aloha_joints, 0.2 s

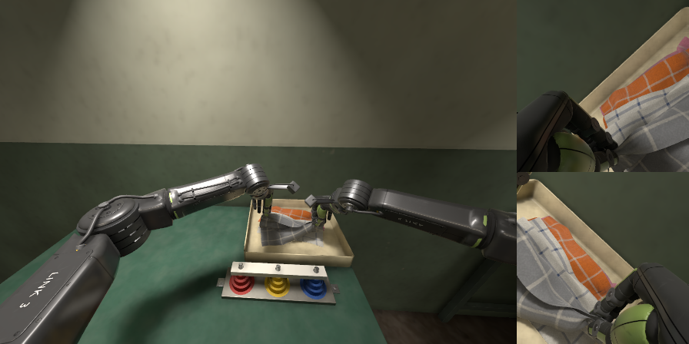R joints 99 46 -101 97 -117 56 -126, 592 -185 886, 7 2 -100, 99 14 8, 0, tips 17 42 125, 22 54 127, 7 53 126, -12 47 122, -28 49 110. L joints 91 15 -85 78 58 -72 57, 611 -8 908, 4 -2 -100, -98 17 -4, 0, tips 16 -39 125, 22 -51 126, 6 -49 125, -13 -47 122, -28 -49 109. Torso joints 308. Base. Camera 115 2 1308, 90 4 -44, 4 -100 0
[1.582, 0.258, -1.476, 1.360, 1.005, -1.252, 0.999, 0.00, 0.016, -0.039, 0.125, 0.022, -0.051, 0.126, 0.006, -0.049, 0.125, -0.013, -0.047, 0.122, -0.028, -0.049, 0.109, 1.721, 0.795, -1.755, 1.696, -2.038, 0.980, -2.194, 0.00, 0.017, 0.042, 0.125, 0.022, 0.054, 0.127, 0.007, 0.053, 0.126, -0.012, 0.047, 0.122, -0.028, 0.049, 0.110, 0.308, 0.000, 0.000, 0.000]

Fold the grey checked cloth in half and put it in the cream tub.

[1.592, 0.248, -1.469, 1.336, 1.017, -1.254, 0.982, 0.00, 0.021, -0.082, 0.101, 0.018, -0.027, 0.114, 0.005, -0.039, 0.119, -0.013, -0.047, 0.122, -0.027, -0.050, 0.109, 1.727, 0.791, -1.751, 1.685, -2.026, 0.983, -2.206, 0.00, 0.021, 0.081, 0.102, 0.019, 0.028, 0.113, 0.005, 0.040, 0.119, -0.012, 0.047, 0.122, -0.028, 0.049, 0.110, 0.308, 0.000, 0.000, 0.000]
